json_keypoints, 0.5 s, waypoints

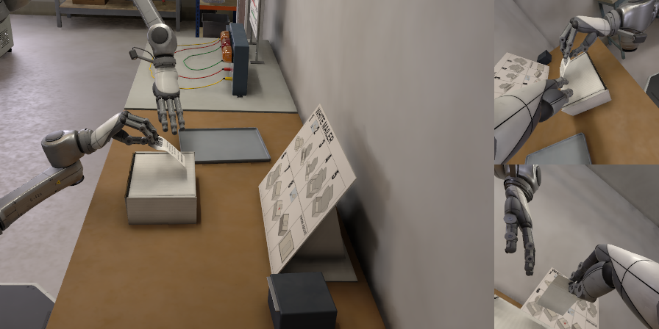R 568 -50 184, 93 2 -38, 38 2 93, 0, tips 17 43 134, 25 54 136, 6 56 135, -11 50 130. L 582 155 152, -3 12 -99, -24 96 12, 39, tips 31 -105 101, 29 -154 105, 5 -165 110, -19 -157 105. Base. Camera 694 -1351 779, 9 89 -46, 100 -7 5
{"right": {"points": [457.3, -52.6, 228.8, 564.7, -49.9, 174.5, 572.2, -49.6, 193.0], "thumb": [17.3, 43.0, 133.9], "index": [25.4, 54.4, 135.8], "middle": [6.2, 56.2, 135.1], "ring": [-10.9, 49.8, 130.3]}, "left": {"points": [585.7, 140.7, 271.3, 575.2, 183.1, 155.7, 589.4, 126.6, 148.6], "thumb": [30.5, -104.9, 100.8], "index": [28.5, -154.4, 104.9], "middle": [4.8, -165.2, 110.0], "ring": [-19.2, -156.8, 105.0]}, "base": [0.0, 0.0, 0.000]}

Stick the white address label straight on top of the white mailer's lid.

{"right": {"points": [459.1, -61.0, 203.6, 563.9, -54.2, 144.7, 572.3, -55.2, 162.8], "thumb": [14.3, 55.0, 128.7], "index": [23.5, 47.3, 133.6], "middle": [6.6, 52.6, 133.5], "ring": [-11.6, 49.7, 130.4]}, "left": {"points": [588.3, 105.4, 256.3, 578.0, 147.3, 140.7, 591.8, 91.9, 133.7], "thumb": [30.5, -105.1, 100.7], "index": [28.5, -154.5, 104.7], "middle": [4.8, -165.3, 109.9], "ring": [-19.3, -156.8, 105.0]}, "base": [-0.6, -0.1, 0.000]}
